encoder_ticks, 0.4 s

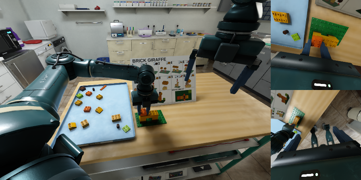R joints 122 10 -95 76 120 -97 67, 444 6 316, 0 0 -100, 0 -100 0, 110. L joints 93 51 -97 113 89 -85 104, 422 205 86, 1 2 -100, 67 -74 -1, 30. Torso joints 379. Base. Camera 103 47 482, 68 43 -59, 54 -84 0
3431,2156,965,2917,3417,939,2815,110,3105,2624,942,3330,3059,1078,3230,30,379,0,0,2048

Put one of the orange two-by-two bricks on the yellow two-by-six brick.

3429,2154,964,2911,3416,938,2812,110,3085,2622,935,3320,3045,1094,3224,0,379,0,0,2048
